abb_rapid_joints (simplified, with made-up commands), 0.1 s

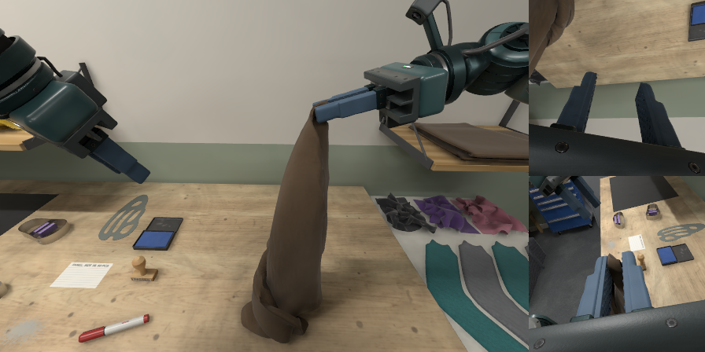R joints 111 59 -87 106 -24 51 -49, 420 -82 1131, 4 95 -30, 100 -4 0, 12. L joints 133 62 -90 125 111 -85 37, 371 185 1067, 43 -24 -87, 51 86 1, 40. Torso joints 505. Base. Head 0 32. Camera 119 0 1209, 85 0 -52, 0 -100 0
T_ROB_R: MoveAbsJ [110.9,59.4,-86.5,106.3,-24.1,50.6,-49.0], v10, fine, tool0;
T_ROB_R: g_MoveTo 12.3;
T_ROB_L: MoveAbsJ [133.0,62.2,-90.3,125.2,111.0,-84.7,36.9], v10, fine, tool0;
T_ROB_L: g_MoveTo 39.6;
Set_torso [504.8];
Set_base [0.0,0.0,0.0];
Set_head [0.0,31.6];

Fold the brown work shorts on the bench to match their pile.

T_ROB_R: MoveAbsJ [118.3,56.4,-89.9,102.3,-26.6,57.4,-44.3], v300, fine, tool0;
T_ROB_R: g_MoveTo 6.1;
T_ROB_L: MoveAbsJ [133.1,62.2,-90.3,125.3,111.1,-84.8,36.9], v10, fine, tool0;
